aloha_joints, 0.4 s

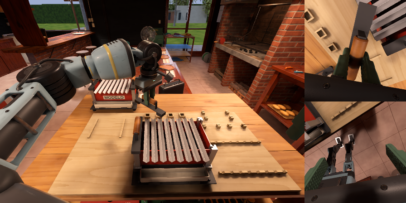R joints -12 137 42 113 -46 83 -133, 350 -253 334, 0 0 -100, 0 -100 0, 110. L joints 108 26 -89 73 -84 98 112, 548 173 209, 1 1 -100, -90 43 0, 21. Torso joints 511. Base. Head 17 34. Camera 105 26 525, 79 24 -57, 29 -96 0
[1.888, 0.462, -1.547, 1.275, -1.473, 1.705, 1.950, 0.19, -0.207, 2.399, 0.741, 1.973, -0.795, 1.450, -2.328, 1.00, 0.511, 0.000, 0.000, 0.000, 0.294, 0.600]

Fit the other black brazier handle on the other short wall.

[1.892, 0.300, -1.521, 1.285, -1.459, 1.707, 1.829, 0.00, -0.207, 2.398, 0.740, 1.973, -0.795, 1.449, -2.327, 1.00, 0.512, 0.000, 0.000, 0.000, 0.294, 0.601]
